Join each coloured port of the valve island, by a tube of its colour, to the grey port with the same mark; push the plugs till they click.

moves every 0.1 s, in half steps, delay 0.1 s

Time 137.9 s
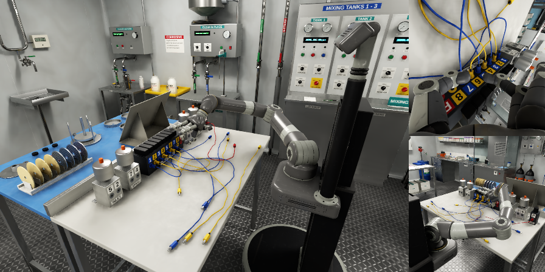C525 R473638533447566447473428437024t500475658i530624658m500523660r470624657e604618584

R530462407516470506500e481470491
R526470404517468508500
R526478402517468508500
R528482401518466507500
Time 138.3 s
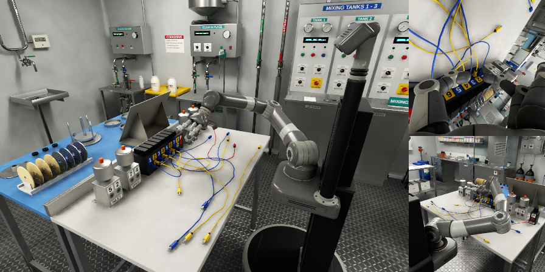C525 R480630511455570445493436424024t500475658i530625657m500523660r470625657e601611582

R527486399518466507500
R525490400517468508500e455474480
R525492400516468506500e451476477
R523496401516468506500e449468472
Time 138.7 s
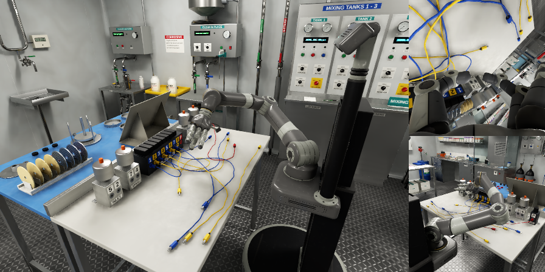C525 R486627489464576445517447417024t500475658i530625657m500523660r470625657e593603578

R524498398518468507500e446466466
R524500398518468507500e442466462
R524502398517468508500e443466457
R524506398517468508500e443466453
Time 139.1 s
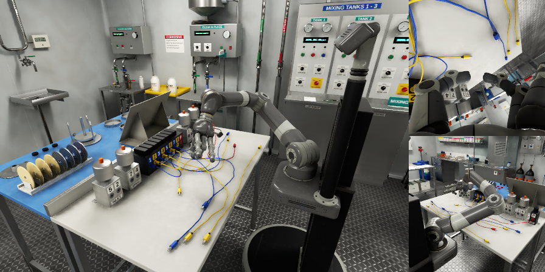C525 R491627466473582449540461417024t500475658i530625657m500523660r470625657e580595570

R525508400517468508500e442466446
R525512400517468508500e442466440
R525514400517468508500e439468434
R525518400517468508500e441470427
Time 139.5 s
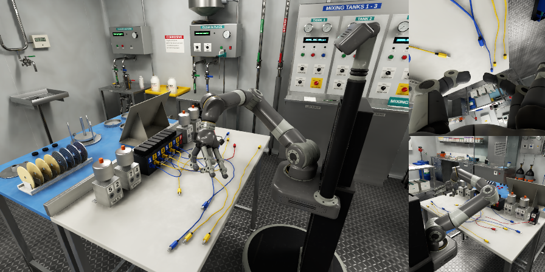C525 R497630444480587455562475426024t500475658i530625657m500523660r470625657e567587558

R523522401517470508500e443472422
R523526401517470508500e444474415
R524530403517470508500e449478411
R523540406514474507500e452486414
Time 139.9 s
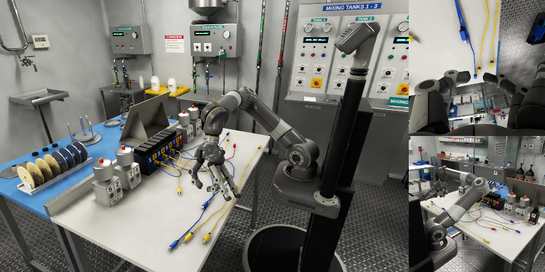C525 R503635422485592463580489440024t500475658i530625657m500523660r470625657e554580540

R523548410511478506500e456494417
R520556424506486504500e461506434
R515560444503494501500e467516453
R509552470500498500500e476518475
